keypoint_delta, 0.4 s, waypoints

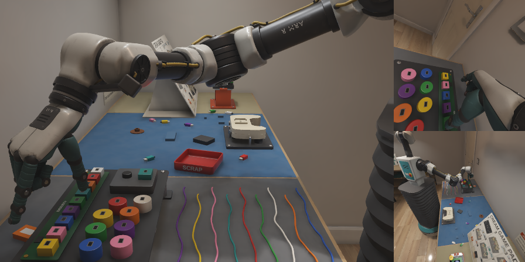R -216 268 495, -3 100 2, -56 0 -83, 71, tips 15 -12 123, 15 106 124, 6 43 75, -10 40 66, -21 39 60. Base. Camera 372, 0 31 95, 100 0 0

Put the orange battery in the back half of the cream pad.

R436539555487500512508500490t500500500i499499500m500500500r500500500l500500500
